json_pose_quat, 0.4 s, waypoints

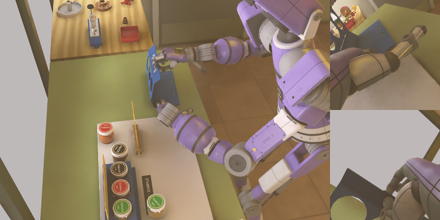R 449 -286 142, 74 -2 -67, 67 -2 74, 0, tips 16 45 102, 19 59 108, 6 45 63, -10 43 56. L 422 -126 -20, 2 -12 -99, 2 99 -12, 72, tips 109 -60 58, 25 -139 102, 4 -154 101, -16 -140 103. Base. Camera 584 834 1069, -11 -69 -72, -99 15 1
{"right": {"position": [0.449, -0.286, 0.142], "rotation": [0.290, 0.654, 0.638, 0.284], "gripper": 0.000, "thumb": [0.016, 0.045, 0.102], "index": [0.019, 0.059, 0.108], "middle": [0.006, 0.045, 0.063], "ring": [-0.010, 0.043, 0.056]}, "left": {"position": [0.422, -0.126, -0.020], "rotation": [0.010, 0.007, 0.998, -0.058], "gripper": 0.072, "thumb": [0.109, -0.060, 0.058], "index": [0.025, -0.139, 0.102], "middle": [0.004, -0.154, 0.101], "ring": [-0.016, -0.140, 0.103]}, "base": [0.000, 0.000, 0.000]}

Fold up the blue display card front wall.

{"right": {"position": [0.492, -0.286, 0.150], "rotation": [0.252, 0.669, 0.653, 0.249], "thumb": [0.016, 0.037, 0.103], "index": [0.017, 0.065, 0.108], "middle": [0.006, 0.045, 0.064], "ring": [-0.010, 0.042, 0.056]}, "left": {"position": [0.421, -0.120, -0.037], "rotation": [-0.003, 0.005, 1.000, -0.013], "gripper": 0.057, "index": [0.023, -0.127, 0.113], "middle": [0.005, -0.154, 0.102], "ring": [-0.016, -0.127, 0.114]}}
